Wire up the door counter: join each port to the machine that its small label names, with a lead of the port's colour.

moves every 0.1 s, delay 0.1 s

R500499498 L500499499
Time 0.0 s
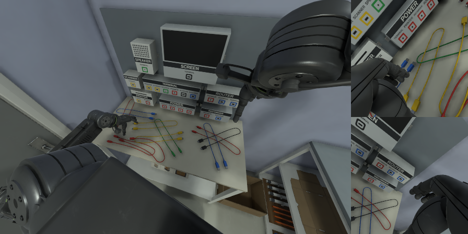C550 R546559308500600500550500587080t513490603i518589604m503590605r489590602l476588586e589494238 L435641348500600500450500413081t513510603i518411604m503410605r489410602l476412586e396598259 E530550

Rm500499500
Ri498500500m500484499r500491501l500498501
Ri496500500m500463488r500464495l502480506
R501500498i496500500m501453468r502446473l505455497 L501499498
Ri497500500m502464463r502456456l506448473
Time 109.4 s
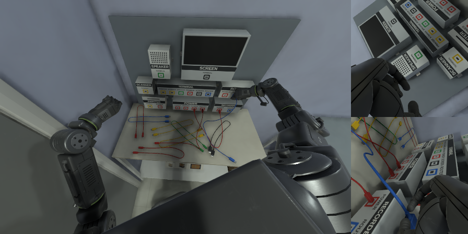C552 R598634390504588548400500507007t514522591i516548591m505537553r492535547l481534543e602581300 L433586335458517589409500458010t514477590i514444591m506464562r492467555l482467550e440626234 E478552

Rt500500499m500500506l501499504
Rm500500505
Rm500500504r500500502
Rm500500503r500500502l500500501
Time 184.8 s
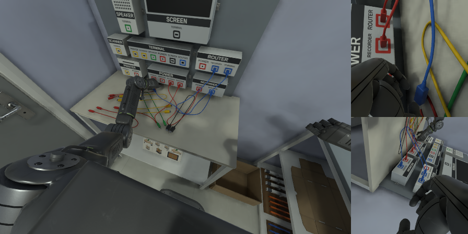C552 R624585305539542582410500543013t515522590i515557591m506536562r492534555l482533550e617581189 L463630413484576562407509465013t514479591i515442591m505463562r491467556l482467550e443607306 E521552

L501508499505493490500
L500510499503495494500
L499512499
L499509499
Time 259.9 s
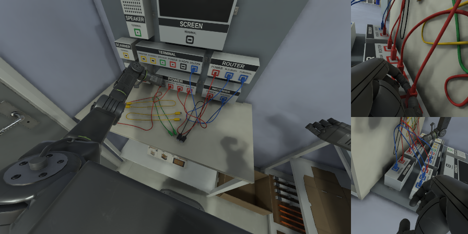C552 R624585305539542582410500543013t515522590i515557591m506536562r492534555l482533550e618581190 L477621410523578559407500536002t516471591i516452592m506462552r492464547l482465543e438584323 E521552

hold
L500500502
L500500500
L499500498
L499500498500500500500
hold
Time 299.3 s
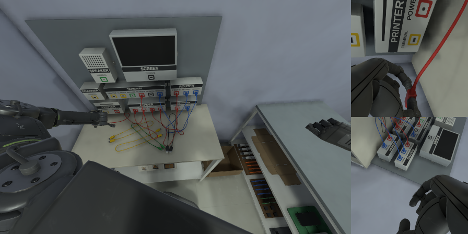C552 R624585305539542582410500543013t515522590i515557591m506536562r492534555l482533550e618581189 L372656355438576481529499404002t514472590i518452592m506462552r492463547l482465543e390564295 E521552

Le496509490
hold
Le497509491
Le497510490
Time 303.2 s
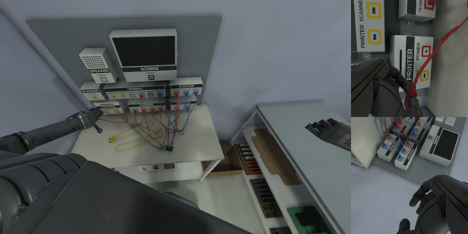C552 R624586305539542582410500543013t515522590i515557591m506536562r492534555l482533550e618581189 L379643358439577521466499406002t517472590i515452592m506462552r492463547l481465543e379570266 E521552

L509478501500529500500t502475481i506523480e496490486
L509479501500528500500e497494486
L509480502501526500500e499500489
L508481502501525500500e500502492
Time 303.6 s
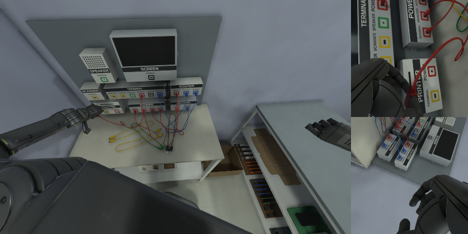C552 R624586305539542582410500543013t515522590i515557591m506536562r492534555l482533550e618581190 L383636360451577540435499424002t517472590i515452592m506462552r492463547l481465543e378566260 E521552

L509480503501525500500e502511493
L510479502500528500500e505523493
L512477503501530499500e508532497
L513477503501531499500e509530505
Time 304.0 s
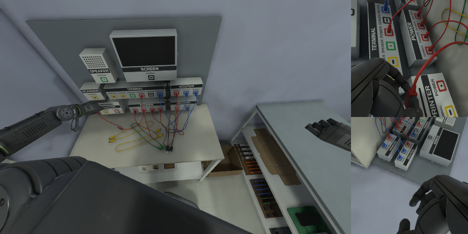C552 R624586305539542582410500543013t515522590i515557591m506536562r492534555l482533550e618581190 L386629361464577553416498446002t517471591i515452592m506462552r492463547l481465543e379570257 E521552

L512480502501527499500e507520510
L510484502500522500500
L506490501500515500500
Lt501478484i506522482
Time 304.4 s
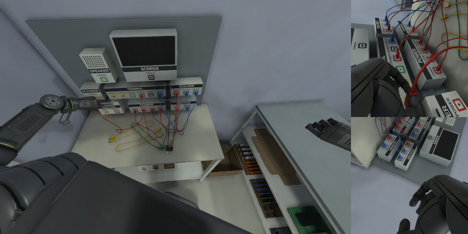C552 R624586305539542582410500543013t515522590i515557591m506536562r492534555l482533550e618581190 L391622363485576563403500477002t517471591i515452592m506462552r492463547l481465543e381578259 E521552

Lt500482487i505518486m500499499r499500499l500499499
L500498498t499486491i503515490r499499498
Lt499488493i503512492r500500499
hold
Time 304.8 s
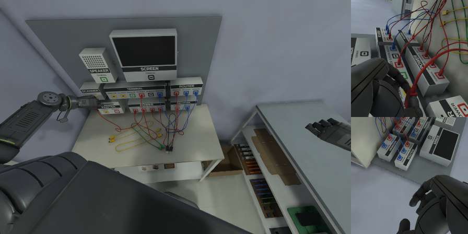C552 R624586305539542582410500543013t515522590i515557591m506536562r492534555l482533550e618581189 L392621363489576564401500484002t517472590i515452592m506462551r491463546l481464542e381578261 E521552

Lt499488493m500500501
L500500499
hold
hold
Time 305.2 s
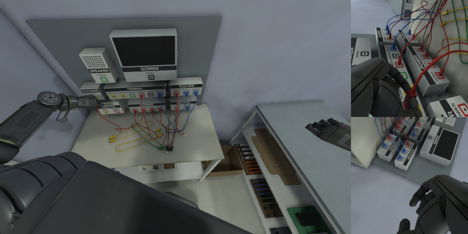C552 R624586305539542582410500543013t515522590i515557591m506536562r492534555l482533550e618581190 L392621363489576564401500484003t515472590i515452592m506461552r492463546l481464542e381578261 E521552

hold
R500503498 L500502499
R500508498e500508500 L500507499e500508500
R500515499e500515500 L500514499e500515500
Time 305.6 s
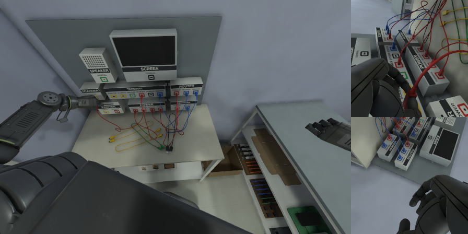C552 R624586305539542582410500543013t515522590i515557591m506536562r492534555l482533550e618581190 L392621363489576564401500484003t515472590i515452592m506461552r492463546l481464542e381578261 E521552

R500521499e500521500 L500521499e500522500
R500527499e499525500 L500527499e500525500
R500530499e499528500 L500530499e501527500
R500528499e499527500 L500528499e500527500
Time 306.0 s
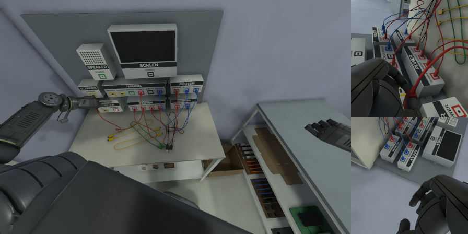C552 R624587305539542582410500543013t515522590i515557591m506536562r492534555l482533550e617582189 L392622363489576564401500484003t515472590i515452592m506461552r492463546l481464542e381578261 E521552

R500525499e500526500 L500525499e500525500
R500524498e500525500 L500524499e500525500
R500525498e500525500 L500524498e500525500
R500524498e500525500 L500523499e500525500
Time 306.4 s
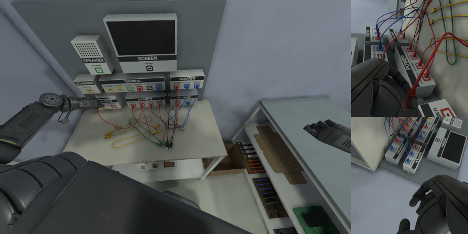C552 R624587305539542582410500543013t515522590i515557591m506536562r492534555l482533550e617582189 L392623363489576564401500484003t515472590i515452592m506461552r492463546l481464542e381578261 E521552

R500524499e500525500 L500524499e500525500
R500525499e500525500 L500525499e500525500
R500524499e500524500 L500524499e500525500
R500524499e500524500 L500523499e500524500
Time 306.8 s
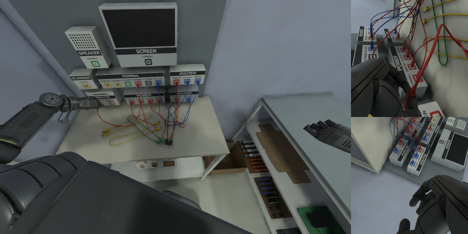C552 R624587305539542582410500543013t515522590i515557591m506536562r492534555l482533550e617582189 L392623363489576564401500484003t515472590i515452592m506461552r492463546l481464542e381578261 E521552

R500523499e500524500 L500522499e500524500
R500523499e500524500 L500522499e500523500
R500523499e500523500 L500523499e500523500
R500522499e500523500 L500522499e500523500
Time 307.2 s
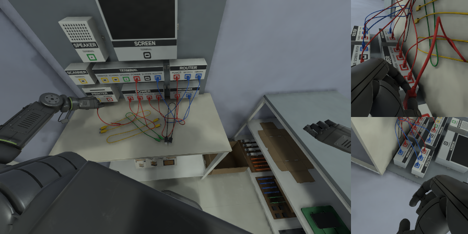C552 R624588305539542582410500543013t515522590i515557591m506536562r492534555l482533550e617582189 L392623363489576564401500484003t515472590i515452592m506461552r492463546l481464542e381578261 E521552

R500522499e500523500 L500522499e500523500
R500521498e501522500 L500521498e499523499
R500518498e502521500 L500518498e499522499
R500512499e502515500 L500512499e499516499
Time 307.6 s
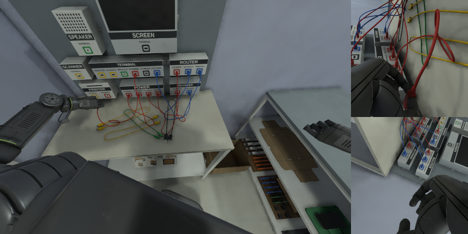C552 R624587305539542582410500543013t515522590i515557591m506536562r492534555l482533550e617582189 L392623363489576564401500484003t515472590i515452592m506461552r492463546l481464542e381578261 E521552

R500505499
hold
hold
hold
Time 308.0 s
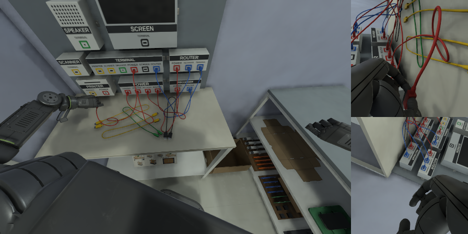C552 R624585305539542582410500543013t515522590i515557591m506536562r492534555l482533550e618581189 L392621363489576563401500484003t515472590i515452592m506461552r492463546l481464542e381577261 E521552

hold
L499498514498502499500
L498498528497504499500
L497500535496505499500
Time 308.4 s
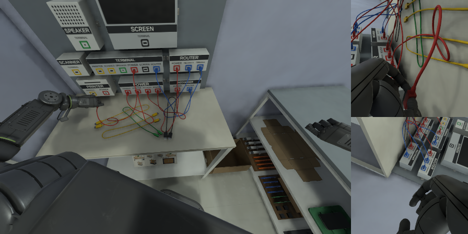C552 R624586305539542582410500543013t515522590i515557591m506536562r492534555l482533550e618581190 L392621366490577563401500485003t515472590i515452592m506461552r492463546l481464542e381577263 E521552

L496504532496504500500t501485492i503515490m500501500r500500501l501501501
L496506527497503500500t502482490i504517488
L495506525498503500500t503479486i505520484
L494508525498503500500t503477484i505522482
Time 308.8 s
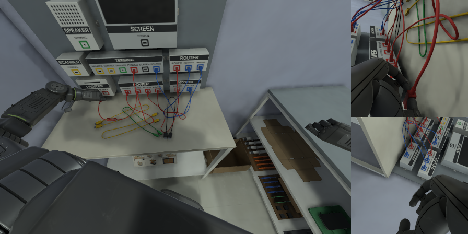C552 R624586305539542582410500543013t515522590i515557591m506536562r492534555l482533550e618581189 L391623377494580560400500490002t514472590i516452592m506462552r492463547l482465543e383571278 E521552

L496510526497503500500t504475482i506523479
L500508521497503500500
L503504512
Li506523480
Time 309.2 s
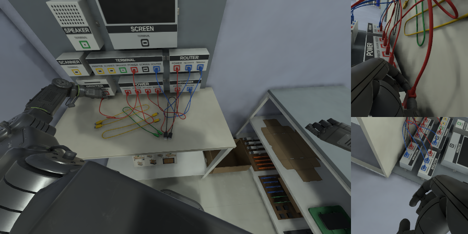C552 R624586305539542582410500543013t515522590i515557591m506536562r492534555l482533550e618581189 L389626385497582557400501494002t514472590i515452592m506462552r492463547l482465543e391576292 E521552

Lt503480486i505520484r500500499l500499499
Lt502484490i504516488m500499499
Lt502488493i503513491
hold
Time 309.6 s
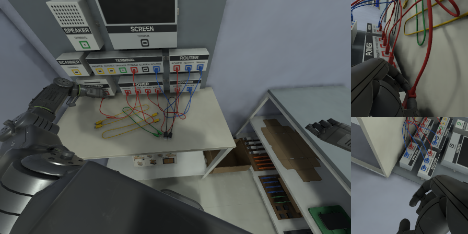C552 R624586305539542582410500543013t515522590i515557591m506536562r492534555l482533550e618581189 L390626385497582557400500494002t514472590i515452592m506462552r492463546l481464542e393576294 E521552

L500499502m500500501
L500499505
L500498506
L500499505
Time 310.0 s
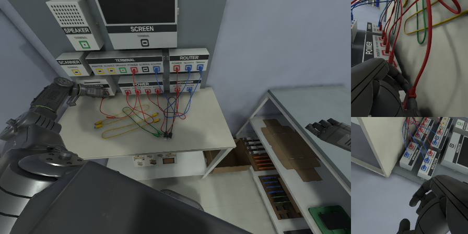C552 R624586305539542582410500543013t515522590i515557591m506536562r492534555l482533550e618581189 L390626387497582557400500494003t514472590i515452592m506462552r492464546l481464542e394577295 E521552

L500499504
L500499504
L500499504501498500500
L501499504502497501500
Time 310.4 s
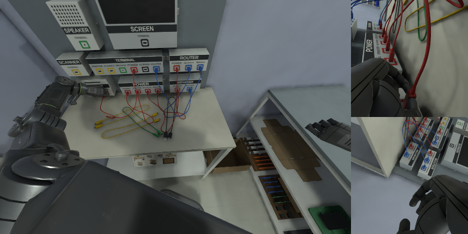C552 R624586305539542582410500543013t515522590i515557591m506536562r492534555l482533550e617581189 L390626389497582557400500494003t514472590i515452592m506462552r492464546l481464542e396577298 E521552

L501499503502497501500t501485492i503514490r500500501l500501501
Lt501482490i504516488
Lt502480488i505519486
Lt503478486i505520484
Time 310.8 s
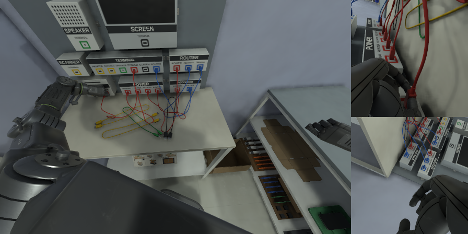C552 R624586305539542582410500543013t515522590i515557591m506536562r492534555l482533550e617581190 L390626390495581558400500491003t515472590i516452592m506462552r492464547l481465543e396577298 E521552

Lt503476483i505522481
Lt503475482i506523480
hold
hold
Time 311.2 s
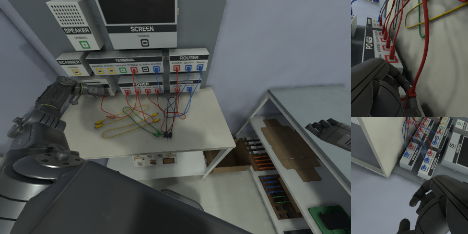C552 R624586305539542582410500543013t515522590i515557591m506536562r492534555l482533550e618581189 L390626390495581558400500491003t515472590i516452592m506462552r492464547l481465543e396577298 E521552

hold
hold
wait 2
L500499501
L500499502501500500500
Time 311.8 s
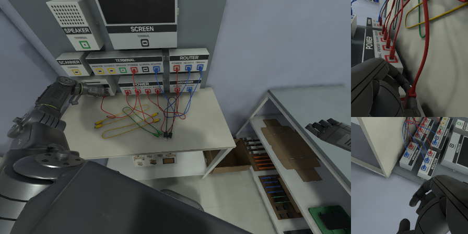C552 R624586305539542582410500543013t515522590i515557591m506536562r492534555l482533550e618581189 L390626390495581558400500491002t514472590i516452592m506462552r492464547l481465543e396577298 E521552

L500499504
L499499505
L499500505
L500500505
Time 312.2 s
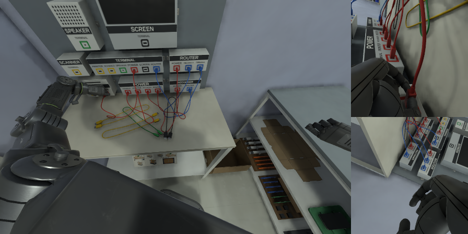C552 R624586305539542582410500543013t515522590i515557591m506536562r492534555l482533550e617581190 L390626391495581559400500491002t515472590i516452592m506462552r492464547l481465543e397577299 E521552

L500501505
L500500505
hold
hold
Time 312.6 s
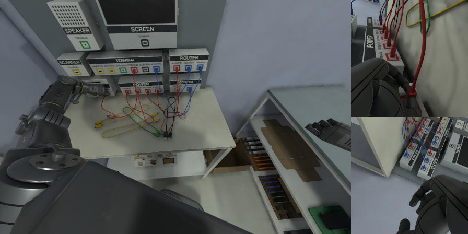C552 R624586305539542582410500543013t515522590i515557591m506536562r492534555l482533550e617581190 L390626392495581559400500492002t515472590i516452592m506462552r492464547l481465543e398577301 E521552

hold
L499500505503499500500
L499500505505499500500
L499500506505499500500
L499500506
